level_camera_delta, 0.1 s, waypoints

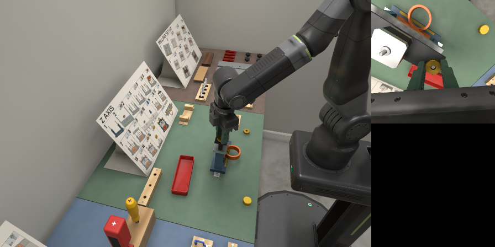R 112 623 613, 0 100 0, 38 0 -93, 26. Base. Camera 811, -1 67 74, 100 2 0

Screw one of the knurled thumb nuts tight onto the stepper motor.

R500500499500500500510 B500500500
